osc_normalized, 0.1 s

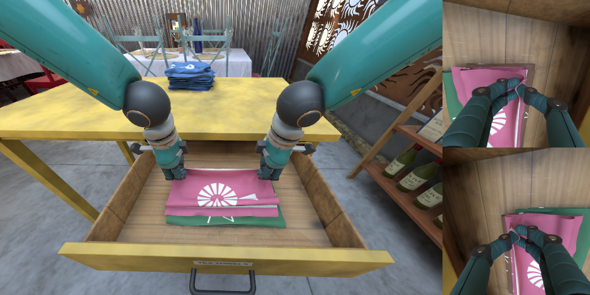R 478 -124 723, 25 1 -97, -97 0 -25, 0, tips 0 -5 146, 12 7 147, -12 5 147. L 478 119 722, 25 0 -97, 97 -1 25, 0, tips 0 8 143, 12 -3 145, -12 -3 146. Base. Head 0 40. Camera 193 0 1049, 77 0 -64, 0 -100 0

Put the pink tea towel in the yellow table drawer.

[0.002, 0.000, 0.003, 0.000, 0.000, 0.000, 0.94, 0.000, -0.101, 0.034, 0.000, 0.081, 0.021, 0.000, 0.087, 0.024, 0.002, -0.003, 0.000, 0.000, 0.000, 0.000, 0.89, 0.000, 0.078, 0.028, 0.000, -0.081, 0.022, 0.000, -0.082, 0.022, 0.000, 0.000, 0.000, 0.000, 0.000]
